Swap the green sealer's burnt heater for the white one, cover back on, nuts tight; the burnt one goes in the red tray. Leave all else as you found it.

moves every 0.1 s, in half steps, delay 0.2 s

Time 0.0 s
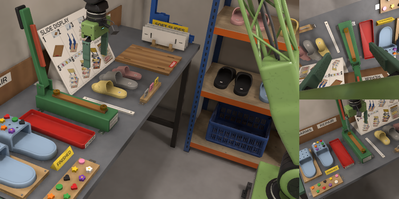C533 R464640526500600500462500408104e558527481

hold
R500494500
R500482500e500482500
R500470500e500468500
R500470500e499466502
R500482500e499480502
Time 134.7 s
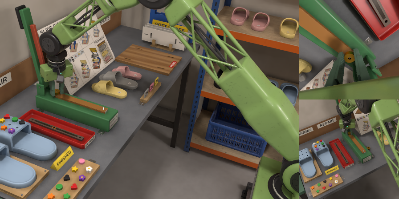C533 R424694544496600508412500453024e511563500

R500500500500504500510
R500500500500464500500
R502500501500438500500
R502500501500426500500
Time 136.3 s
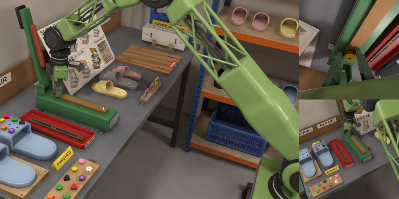C533 R424694545492600496540500408028e513563505

R500500497500574500500
R498500499500576500500
R498500499500576500490
R498500499500576500500
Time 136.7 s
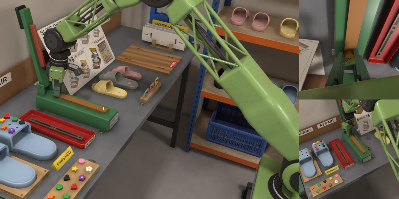C533 R424694545491600501487500401024e513562503

R498500499500576500500
R498500499500574500500
R498500499500574500500
R498500499500576500500
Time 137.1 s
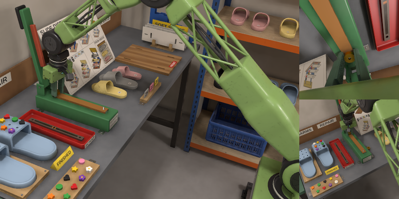C533 R424694544493600505442500419024e513562502

R498500499500574500500
R498500499500560500500
R500500500500532500500
hold
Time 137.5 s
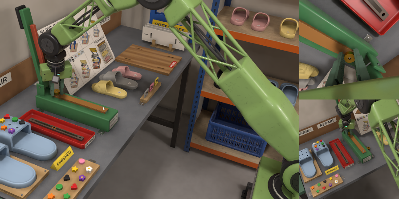C533 R424694544496600508408500460024e511563500

hold
R502500501500468500510
R502500501500438500500
R502500501500426500500
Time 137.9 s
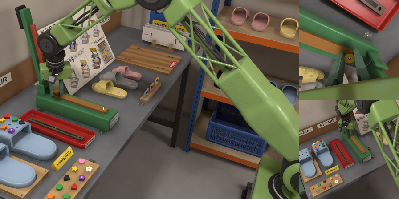C533 R424694544497600509406500466024e511563500

R502500501500424500500
R500500503500424500500
R500500503500426500500
R499500502500426500500
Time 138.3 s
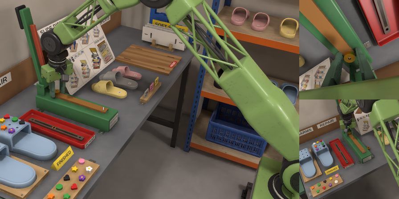C533 R424694544493600505438500422034e512562501

R500500500500426500500
R500500500500426500500
R500500500500426500500
R500500503500424500500
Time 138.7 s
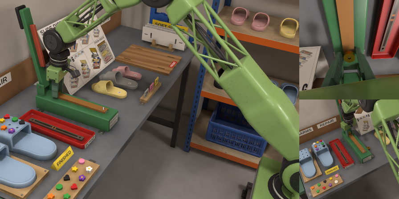C533 R424694545491600500494500400034e513562503

R499500502500426500466
R500502500500446500500
R500502500500474500500
hold
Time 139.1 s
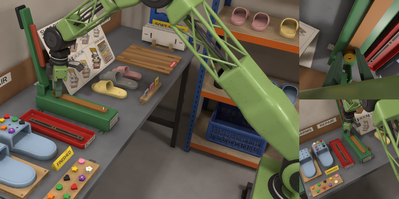C533 R424694545492600497540500408026e513563505

hold
R501500498500520500500
R501500498500550500500
R501500498500570500500
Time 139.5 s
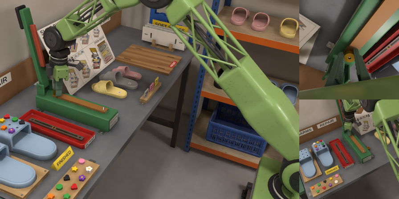C533 R424694545492600496545500411024e513563505

R501500498500576500500
R501500498500578500500
R500500497500578500500
R500500497500578500500
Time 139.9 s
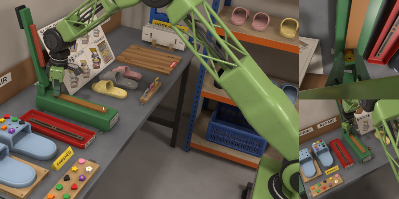C533 R424694545491600500498500400024e513562504

R500500497500580500500
R500500497499580502500
R500500497499578502500
R498500499497574500500
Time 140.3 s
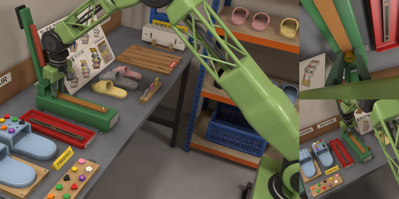C533 R424694545493600506440500420026e512562501

R498500499498568499500
R498500499500558500500
R498500499500546500500
R500500500500530500500
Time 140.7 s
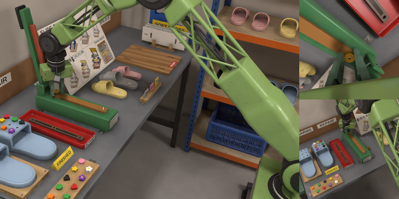C533 R424694544496600508411500454025e511563500

R500500500500516500500
hold
hold
R500500500500502500511
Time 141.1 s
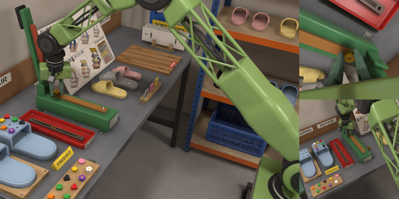C533 R424694544498600508405500470025e511563500

hold
hold
hold
R500490500500494500500
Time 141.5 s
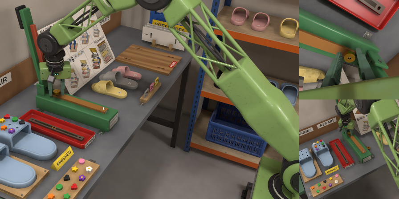C533 R424694544498600508405500470036e511563500

R500464500500480500500
R506440499500462500506
R523430500498444499500
R542444501497432498500
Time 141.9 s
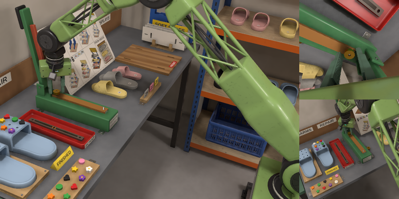C533 R424689544497600508408500461037e512562500

R558466504498428499500
R566488505500428497500
R573496503500428497500
R575500504498428496500
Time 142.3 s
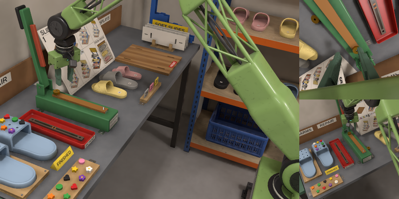C533 R434679545495600505438501422042e521552499

R578500504498430496500
R575502504500430497500
R576502502500426497500
R572506504500426497500
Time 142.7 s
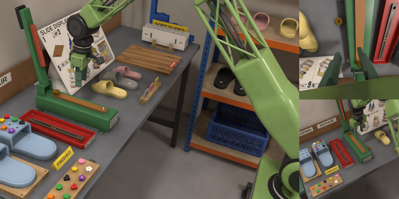C533 R452679545495600501493501400042e533543500

R560520503501426496500
R546534502501424496500
R528554503501424496500
R516566502502426497500
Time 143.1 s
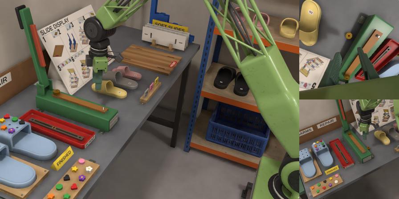C533 R464682546497600500540501408042e538539502

R506574499501426498500
R503572500501430498500
R500560500501444498500
R500542500501460498500
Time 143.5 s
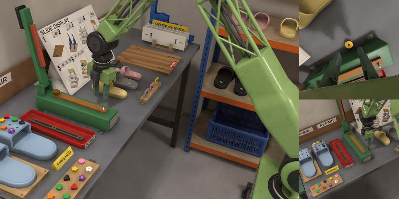C533 R467696546499600499582500443042e533545506

R500520500501480498500
R499508502502494501500
hold
R500498500
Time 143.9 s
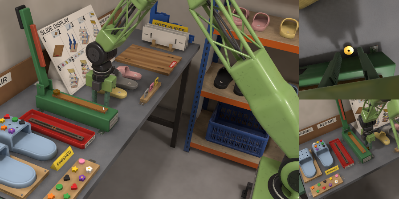C533 R467704546500600500594500465042e528550508

R500502500500500500495
R500516500
R499532502
R498538499
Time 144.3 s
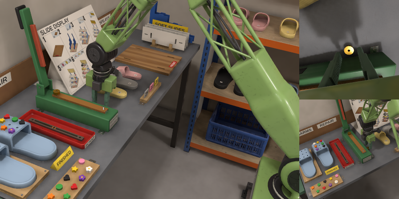C533 R467704546499600500594501466038e529550508

R500530500
R500518500
hold
hold
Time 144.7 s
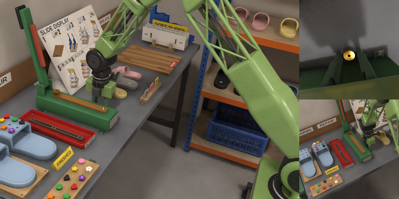C533 R467711546500600500594500465037e525554511

R500500500500500500485
hold
hold
hold
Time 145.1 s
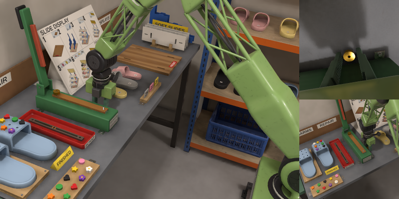C533 R467711546500600500594500465032e525554511

hold
hold
R500476500500486500490
R500450500500468500490
R501422498500452500490
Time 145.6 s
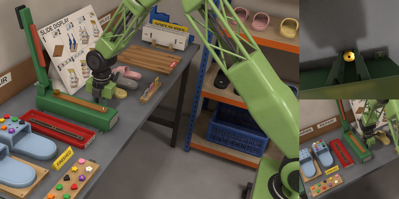C533 R467711546500600500594500466025e525554511

R501414496500442500500
R503418482500436500500
R509436469500434500500
R513464450501434498500
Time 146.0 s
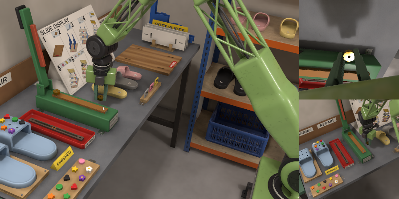C533 R467695546499600500600501503024e532546506

R517480435500434500500
R518494426498436499500
R519500432498442499500
R513512452500454500500
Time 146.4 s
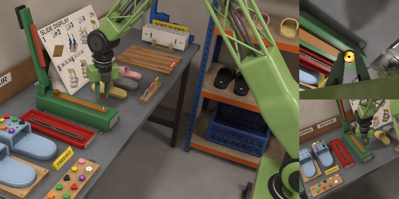C533 R470687532500600500583500555024e538537495

R505520476500468500500
R503514492498484499500
hold
hold
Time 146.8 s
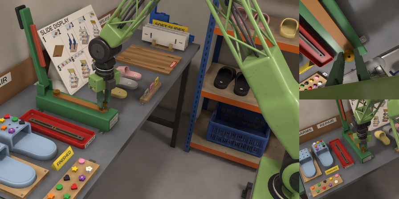C533 R472690525500600500567500574024e537536492

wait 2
R499502502
R496504502
R497506500
R500508500
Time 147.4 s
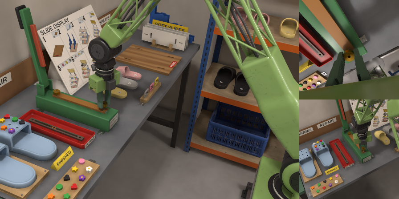C533 R472690525500600500567500574024e537537493

R502512501
R500514500
R500512500
hold
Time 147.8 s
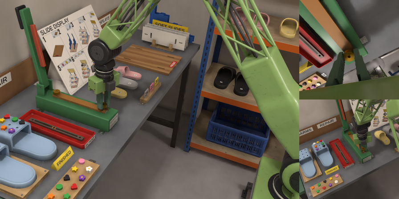C533 R472692525500600500567500574024e536538493

hold
R500502500502534501500
R500502500502568501500
R500502500500580500500
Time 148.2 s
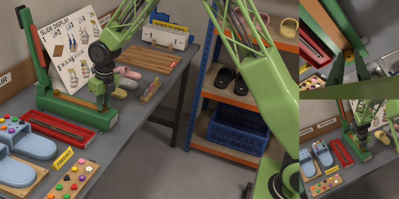C533 R472693525500600500567500574024e535538494

R500502500500582500500
R500502500500584500500
R500502500500584500500
R500502500500582500500
